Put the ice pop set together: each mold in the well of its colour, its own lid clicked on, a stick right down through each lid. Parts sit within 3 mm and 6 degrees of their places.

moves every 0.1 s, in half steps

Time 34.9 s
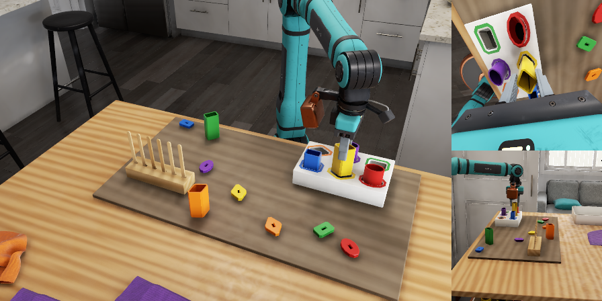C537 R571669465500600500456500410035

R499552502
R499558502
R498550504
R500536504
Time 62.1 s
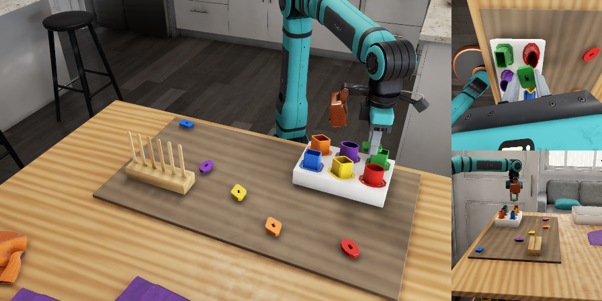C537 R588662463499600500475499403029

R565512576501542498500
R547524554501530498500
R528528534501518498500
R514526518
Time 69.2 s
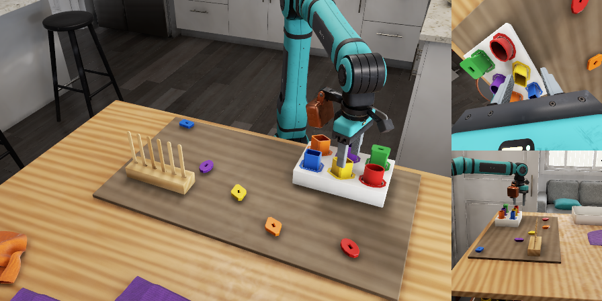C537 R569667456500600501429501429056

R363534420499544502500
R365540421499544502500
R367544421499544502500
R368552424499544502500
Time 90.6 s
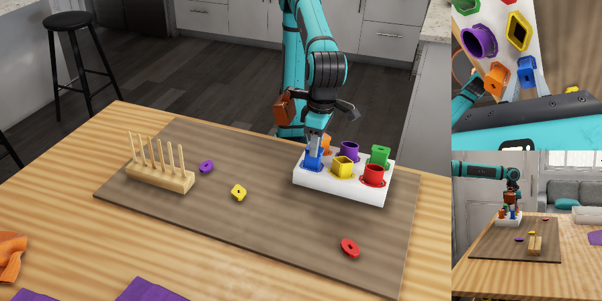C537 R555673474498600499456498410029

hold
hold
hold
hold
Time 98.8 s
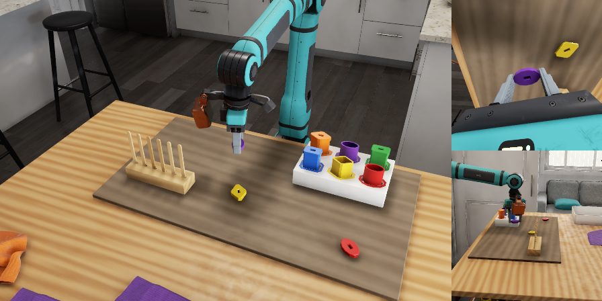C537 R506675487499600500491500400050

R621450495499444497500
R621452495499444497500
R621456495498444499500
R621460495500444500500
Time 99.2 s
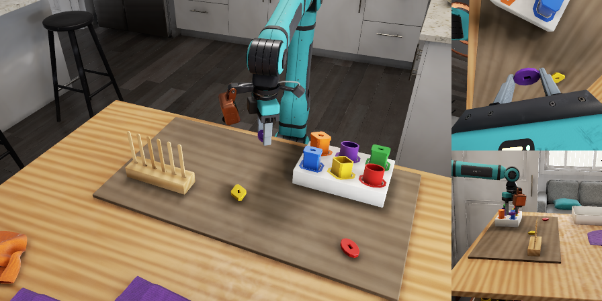C537 R524668486499600500520500402050

R621464495500444500500
R621466495501444498500
R621468495501444498500
R619472494499444497500
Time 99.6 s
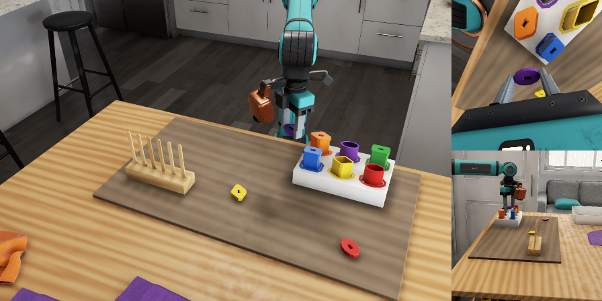C537 R542663484499600500547501412050

R619476494499442497500
R621480495499442497500
R621486495501444498500
R622492493501444498500
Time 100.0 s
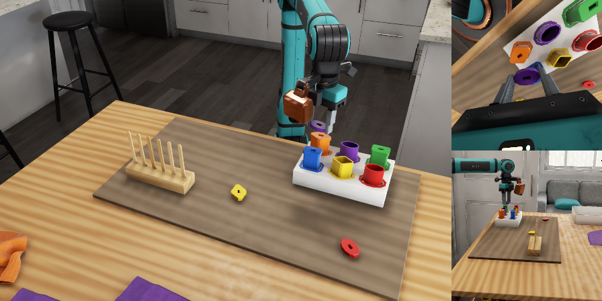C537 R560660483499600500571501430050

R617502493501446498500
R612514495499448497500
R593526497498456499500
R568536498498468499500
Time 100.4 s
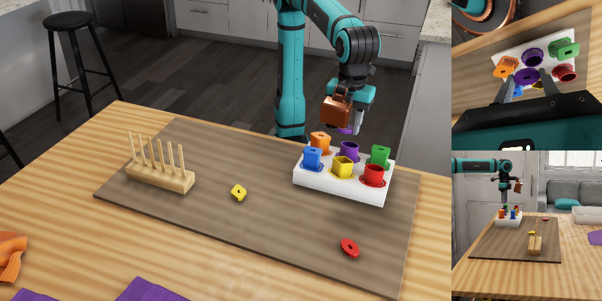C537 R574661482499600500586500448050

R543536499
R522528500501490498500
R508518502
R504510502
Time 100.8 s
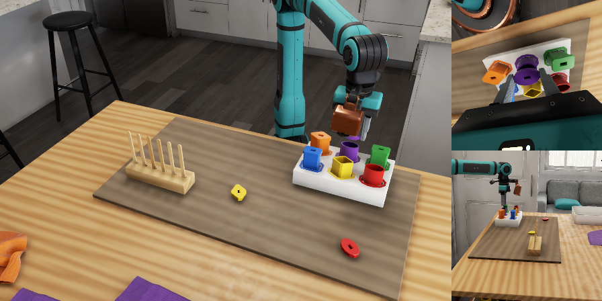C537 R580667482500600500590500456050

hold
hold
hold
hold
R498508504504500511500
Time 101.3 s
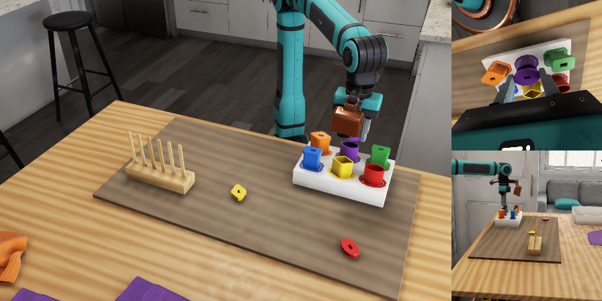C537 R580667481500600500590500456050

R496516505510500520500
R496522505513498529500
R498522504514498527500
R498516504508500520500
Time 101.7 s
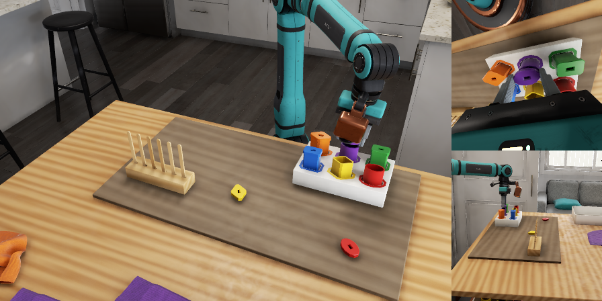C537 R579671482487599506589514457050

R500512504
R502506501502500505500
R506502501
R510500498499500497500
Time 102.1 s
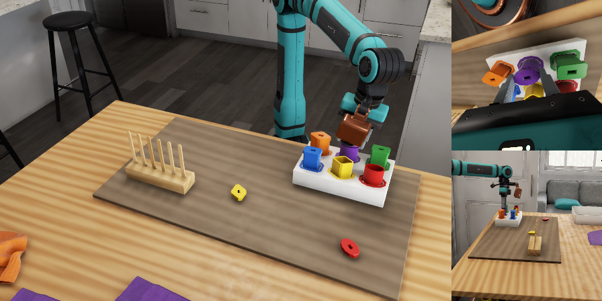C537 R580672482484598508589518457050

R510500498496500494500
R507500499494500486500
R504500502490500480500
R499502502489500477500
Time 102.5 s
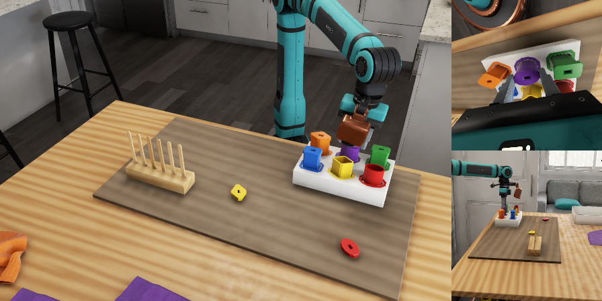C537 R581672481491599505590510457050

R498502504489500477500
R496504503490500484500
R496504505494500490500
R496502505
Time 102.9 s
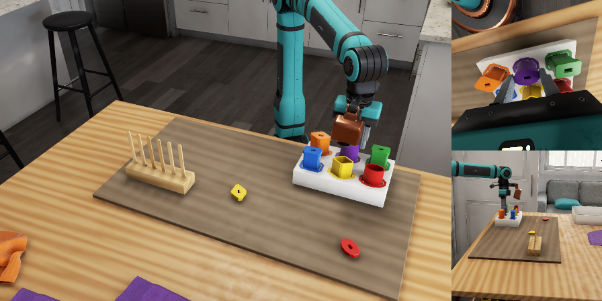C537 R580673481499600500590501457050

hold
hold
hold
R501498503500500500510
R501498503500500500509
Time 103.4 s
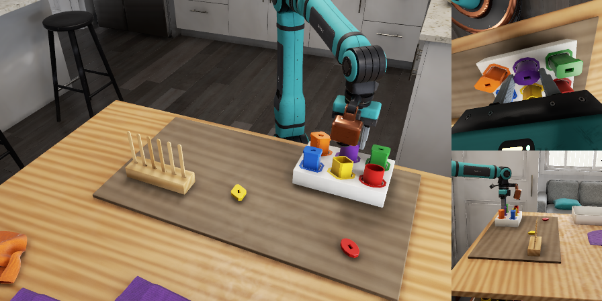C537 R580673481500600500590500457058

hold
hold
R499492502
R499480502
R499472502
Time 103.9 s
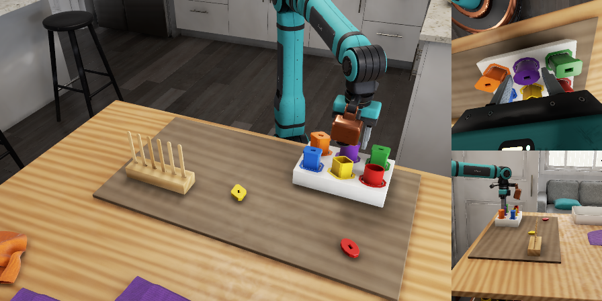C537 R580673481500600500590500457059

R499472502
R500478504
R501484503
hold
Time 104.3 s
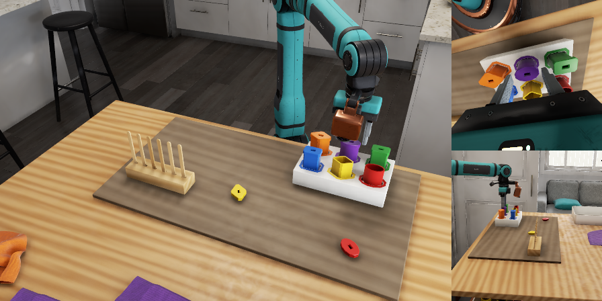C537 R580669482500600500590500457059

hold
R499498502
R499498502500500500460
R499498502500500500460
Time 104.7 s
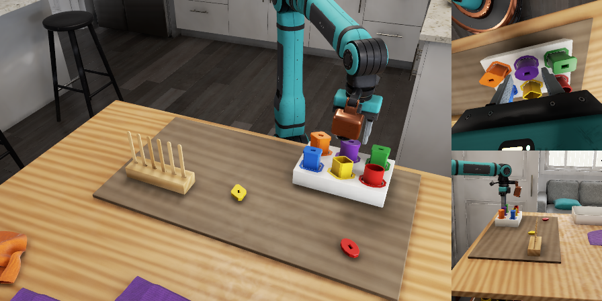C537 R580669481500600500590500457054

R501498503500500500460
R501498503500500500481
hold
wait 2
R499504502
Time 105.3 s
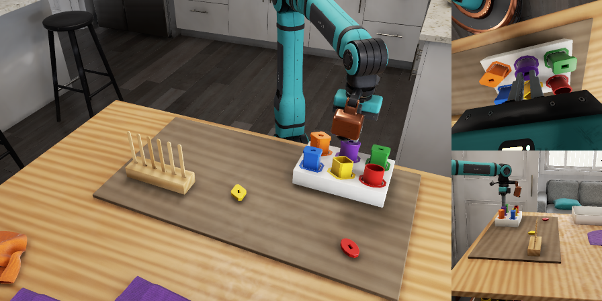C537 R580669481500600500590500457013

R499512502
R501520503
R501524503
R500526504
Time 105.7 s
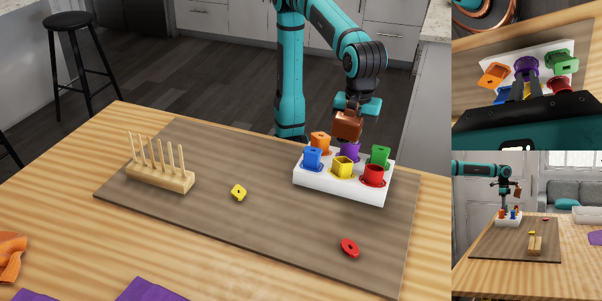C537 R580671481500600500590500457013

R501532503
R501534503
R501536503
hold
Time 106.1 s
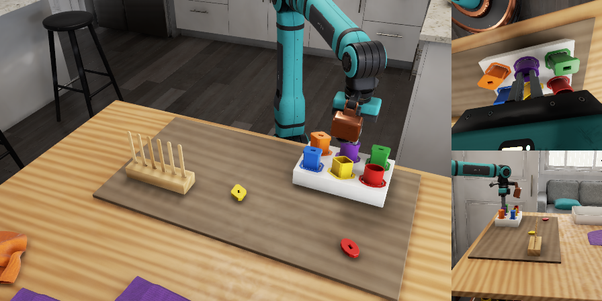C537 R580671482500600499590500457013

hold
hold
R500518500
R496498498
R477470493502494501500
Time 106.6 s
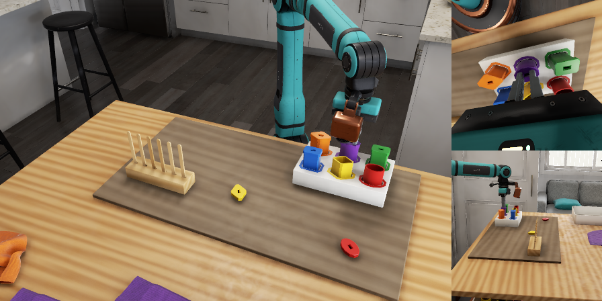C537 R580671481500600500590500457013

R451446487502490501500
R415434478500482500500
R385442470500476500540
R366466463500472500540
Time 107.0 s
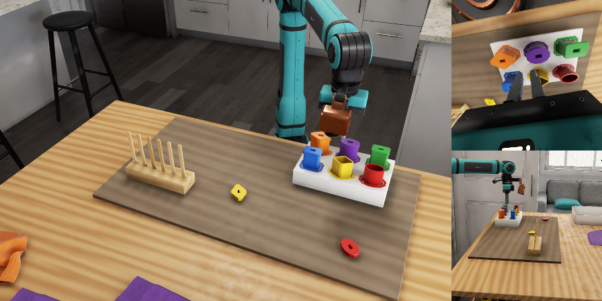C537 R567663478500600500594500465027

R355488460500470500540
R352506461499468502500
R350518460499468502500
R352528461499468502500
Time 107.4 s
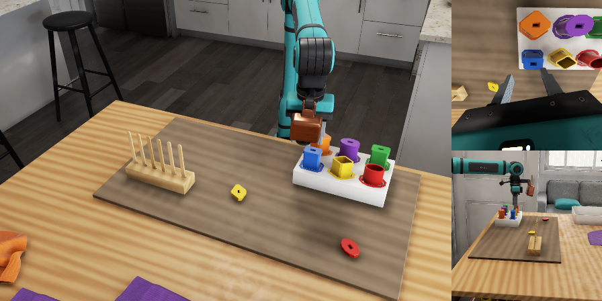C537 R545664472501600500598499481056

R353536459499468502500
R355546460499468502500
R358554462499470502500
R362564463499470502500
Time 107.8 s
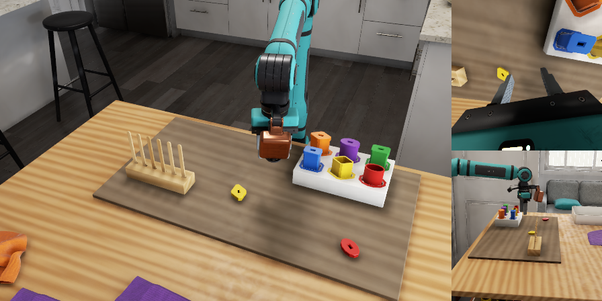C537 R524671466501600500600499497056

R370574465499472502500
R386582469499476502500
R405586476499480502500
R436576484
